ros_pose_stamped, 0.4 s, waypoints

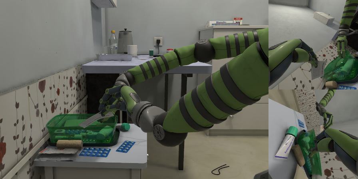R 875 -170 522, 62 44 -65, -34 90 29, 3, tips 15 31 146, 23 50 143, 6 48 144. L 828 37 613, 74 -52 -43, -13 51 -85, 0, tips 14 -35 146, 23 -47 145, 6 -46 144. Camera 729 723 808, 2 -98 -19, -100 -2 0
right_pose: {position: {x: 0.8747, y: -0.1698, z: 0.5215}, orientation: {x: -0.103, y: 0.901, z: 0.204, w: 0.368}}
right_gripper: {position: 0.0031}
right_thumb: {thumb_x: 0.0149, thumb_y: 0.0312, thumb_z: 0.1463}
right_index: {index_x: 0.0232, index_y: 0.0502, index_z: 0.1434}
right_middle: {middle_x: 0.0063, middle_y: 0.0484, middle_z: 0.1444}
left_pose: {position: {x: 0.8280, y: 0.0372, z: 0.6127}, orientation: {x: -0.250, y: 0.808, z: -0.425, w: 0.324}}
left_gripper: {position: 0.0000}
left_thumb: {thumb_x: 0.0145, thumb_y: -0.0348, thumb_z: 0.1461}
left_index: {index_x: 0.0233, index_y: -0.0467, index_z: 0.1446}
left_middle: {middle_x: 0.0056, middle_y: -0.0460, middle_z: 0.1442}

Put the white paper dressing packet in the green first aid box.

right_pose: {position: {x: 0.8756, y: -0.1700, z: 0.5211}, orientation: {x: -0.102, y: 0.902, z: 0.201, w: 0.368}}
right_gripper: {position: 0.0000}
right_thumb: {thumb_x: 0.0146, thumb_y: 0.0404, thumb_z: 0.1454}
right_index: {index_x: 0.0219, index_y: 0.0434, index_z: 0.1403}
right_middle: {middle_x: 0.0063, middle_y: 0.0429, middle_z: 0.1411}
left_pose: {position: {x: 0.8957, y: -0.0835, z: 0.6148}, orientation: {x: -0.263, y: 0.816, z: -0.346, w: 0.381}}
left_thumb: {thumb_x: 0.0158, thumb_y: -0.0488, thumb_z: 0.1449}
left_index: {index_x: 0.0209, index_y: -0.0373, index_z: 0.1404}
left_middle: {middle_x: 0.0054, middle_y: -0.0419, middle_z: 0.1418}
